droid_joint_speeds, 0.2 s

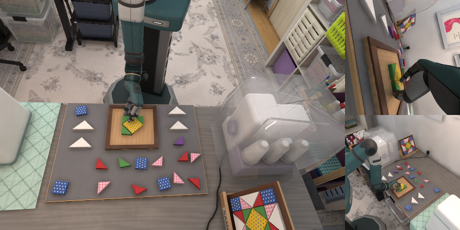R joints -13 58 134 -73 -38, 508 97 45, 54 -25 -80, 70 67 26, 15, tips 15 26 124, 15 68 125, 7 44 74. Torso joints 642. Base. Camera 937 280 782, -56 -1 -83, -23 96 14

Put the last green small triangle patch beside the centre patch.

[0.00, 0.00, 0.00, 0.00, 0.00, 0.85, 0.000, 0.000, 0.000, 0.000, 0.000, 0.000, 0.000, 0.000, 0.000, 0.000, 0.000, 0.000, 0.00]
